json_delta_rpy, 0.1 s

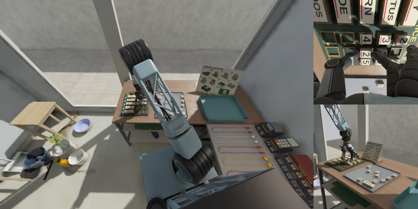R 749 128 49, 4 -1 -100, 96 -27 4, 29, tips 0 -28 176, 30 115 164, 0 24 178, -30 115 164. Camera 13 182 908, 60 -18 -78, -29 -96 0

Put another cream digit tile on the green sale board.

{"arm": {"position": {"x": 0.0, "y": 0.1, "z": -0.6}, "grip": 0.09, "middle": {"middle_x": 0.0, "middle_y": 1.0, "middle_z": 0.7}}}
